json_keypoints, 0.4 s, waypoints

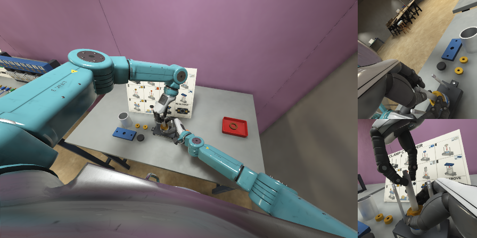R 423 183 74, 2 87 -50, 98 9 19, 33, tips 17 23 124, 21 67 125, 4 75 126. L 427 185 151, 0 0 -100, 93 -37 0, 8, tips 15 -34 124, 24 -57 125, 6 -57 125. Base. Head 14 54. Camera 102 18 634, 57 14 -81, 25 -97 0
{"right": {"points": [421.5, 78.9, 134.1, 397.4, 180.3, 68.9, 449.5, 185.2, 79.3], "thumb": [16.8, 22.8, 124.4], "index": [21.0, 67.3, 124.7], "middle": [4.0, 74.8, 125.9]}, "left": {"points": [426.8, 184.7, 271.1, 440.2, 179.6, 151.2, 414.3, 190.1, 151.1], "thumb": [15.3, -33.9, 124.2], "index": [24.0, -56.5, 125.2], "middle": [6.0, -57.3, 125.3]}, "base": [0.0, 0.0, 0.000], "head": [0.249, 0.948]}

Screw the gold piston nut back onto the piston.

{"right": {"points": [421.4, 78.9, 134.4, 404.7, 181.0, 70.7, 442.1, 184.6, 78.1], "thumb": [16.8, 30.7, 123.4], "middle": [4.6, 68.8, 124.7]}, "left": {"points": [426.8, 184.7, 276.2, 436.7, 182.1, 156.2, 417.5, 187.7, 156.2], "thumb": [16.2, -45.9, 119.9], "index": [22.9, -50.8, 123.3], "middle": [5.6, -50.3, 122.3]}}
